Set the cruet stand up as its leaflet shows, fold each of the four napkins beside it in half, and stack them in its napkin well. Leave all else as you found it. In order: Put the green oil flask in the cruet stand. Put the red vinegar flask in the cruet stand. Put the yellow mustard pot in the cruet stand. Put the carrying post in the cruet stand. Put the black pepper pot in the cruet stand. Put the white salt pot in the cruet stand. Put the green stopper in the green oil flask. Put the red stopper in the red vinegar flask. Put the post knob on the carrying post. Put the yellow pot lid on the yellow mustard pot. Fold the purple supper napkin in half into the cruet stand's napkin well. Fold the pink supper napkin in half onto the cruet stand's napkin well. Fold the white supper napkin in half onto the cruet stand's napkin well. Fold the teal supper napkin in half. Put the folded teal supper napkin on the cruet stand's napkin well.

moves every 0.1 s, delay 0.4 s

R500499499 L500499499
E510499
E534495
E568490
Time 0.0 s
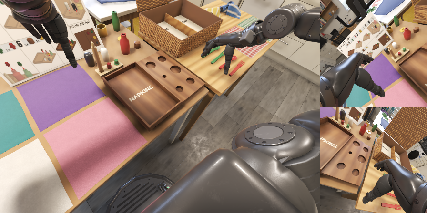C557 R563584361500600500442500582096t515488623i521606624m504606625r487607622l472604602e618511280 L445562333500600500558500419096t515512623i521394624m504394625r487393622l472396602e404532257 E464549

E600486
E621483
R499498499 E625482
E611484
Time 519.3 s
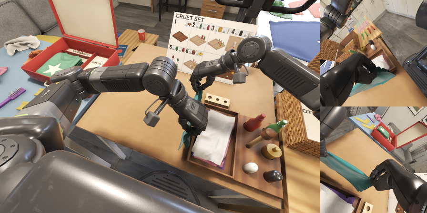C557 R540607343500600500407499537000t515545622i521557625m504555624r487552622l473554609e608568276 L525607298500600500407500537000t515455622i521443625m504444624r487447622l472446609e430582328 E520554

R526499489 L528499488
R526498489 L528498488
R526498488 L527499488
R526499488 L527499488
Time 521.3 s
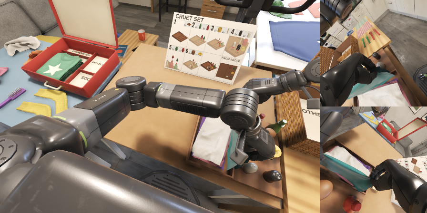C557 R582612327500600500407500537000t515545622i521557625m504555624r487552622l473554609e627568248 L567615281500600500407500537000t515455622i521443625m504444624r487447622l472446610e477587323 E520554

R497498500 L497499501
hold
hold
hold
hold
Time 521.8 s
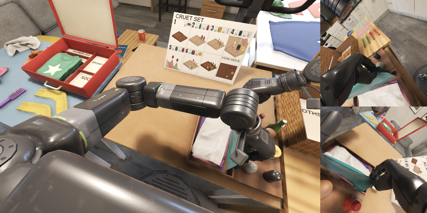C557 R581612327500600500407500537000t515545622i521557625m504555624r487552622l473554609e627568248 L567615281500600500407500537000t515455622i521443625m504444624r487447622l472446610e477587323 E520554

hold
hold
L498498499
hold
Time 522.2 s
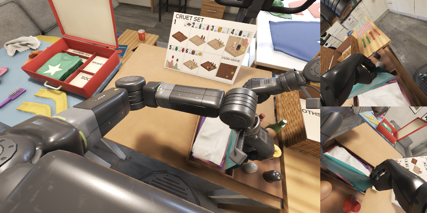C557 R581612327500600500407500537000t515545622i521557625m504555624r487552622l473554609e627568248 L567615282500600500407500537000t515455622i521443625m504444624r487447622l472446610e477587323 E520554

hold
hold
hold
hold
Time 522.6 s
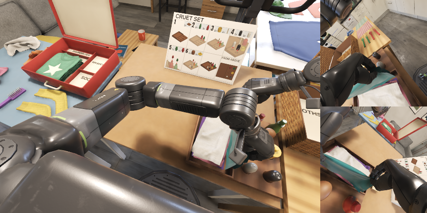C557 R581612327500600500407500537000t515545622i521557625m504555624r487552622l473554609e627568248 L567615282500600500407500537000t515455622i521443625m504444624r487447622l472446610e477587323 E520554

R498501500 L499502500
R498504501 L499505501
R497507501 L497508501
R496509502 L495509502
R493510502500500499500 L492509503499500499500
R491510503499500498500 L490509504499500498500
R489509504499500497500 L488508505499500497500
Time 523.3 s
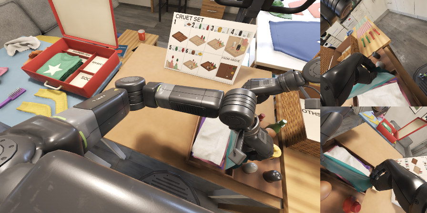C557 R581613328500600500407500537000t515545622i521557625m504555624r487552622l473554609e627569249 L567616282500600500407500537000t515455622i521443625m504444624r487447622l472446610e476587323 E520554

R489509504499500497500 L487508505
R489508504500500497500 L486507504499500498500
R489508504500500498500 L486507504499500498500
R488508504499500498500 L486507505499500497500
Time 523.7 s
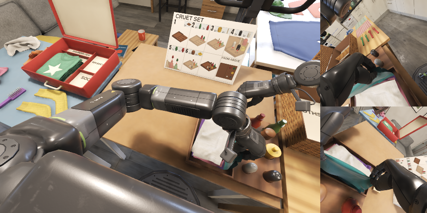C557 R579618329501600499407501537000t515545622i521557625m504555624r487552622l473554609e626571250 L564620283501600499407501537000t515455622i521443625m504444624r487447622l472446609e472590323 E520554

R488508504499500497500 L487507505499500497500
R488508504499500497500 L486506505499500498500
R489508504e495500509 L486506505499500498500
R489508504500500498500 L486507505
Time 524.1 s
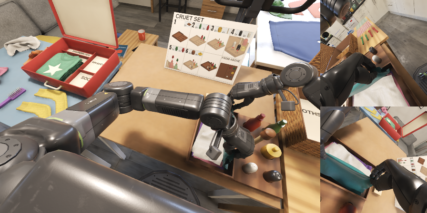C557 R575622331505600498407505537000t515545622i521557625m504555624r487552622l473554609e624572254 L559624285505600498407505537000t515455622i521443625m504444624r487447622l472446609e464593323 E520554

R489508504500500498500 L487507504499500498500
R488508503 L487507503
R490507502499500499500 L488506503
R492504502 L491504503500500499500
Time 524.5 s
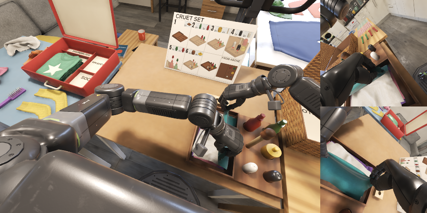C557 R571626332508600497407509537000t515545622i521557625m504555624r487552622l473554609e621573258 L554627288508600497407509537000t515455622i521443625m504444624r487447622l472446610e456595323 E520554

R494503502500500499500 L493503502
R496502501 L496501501500500499500
hold
hold
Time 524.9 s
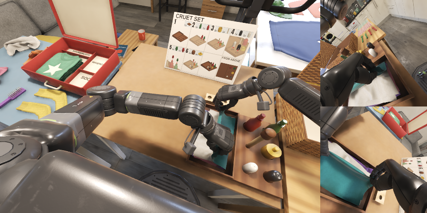C557 R567629334510599496408511537000t515545622i521557625m504555624r487552622l473554609e619574261 L550630289510599496408511537000t515455622i521443625m504444624r487447622l472446609e449597322 E520554

hold
hold
hold
R500499499
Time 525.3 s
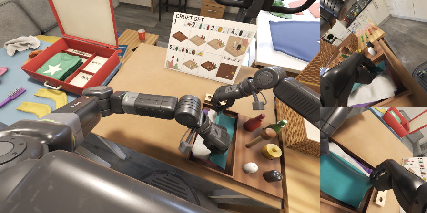C557 R565630335511599496408512537000t515545622i521557625m504555624r487552622l473554609e618575262 L548631290511599496408512537000t515455622i521443625m504444624r487447622l472446610e447597322 E520554

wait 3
R498500499 L497501500
R496502500500500499500 L495503500
R493505500 L493505501499500499500
R492506501499500499500 L491505501
R491507501 L490506502500500499500
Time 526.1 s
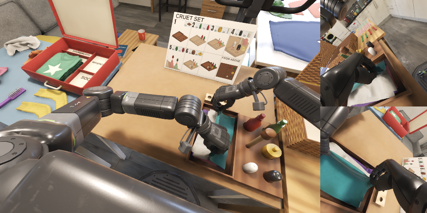C557 R565631335511599496408512537000t515545622i521557625m504555624r487552622l473554609e618575262 L548631290511599496408512537000t515455622i521443625m504444624r487447622l472446609e447597322 E520554

R491508501500500499500 L489508502500500499500
R491509501500500499500 L489509502
R491509501500500499500 L490509501500500499500
R492508501500500499500 L491509501
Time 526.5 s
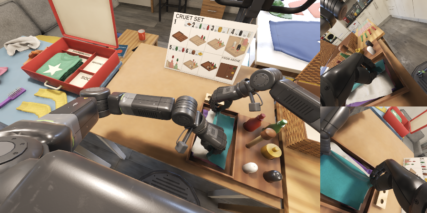C557 R563633335512599495408513537000t515545622i521557625m504555624r487552622l473554609e617576263 L546633291512599495408513536000t515455622i521443625m504444624r487447622l472446610e444598321 E520554

R493508501500500499500 L492508501499500499500
R494506501500500499500 L494506501
R496504500 L495505501500500499500e494498500
R498501500
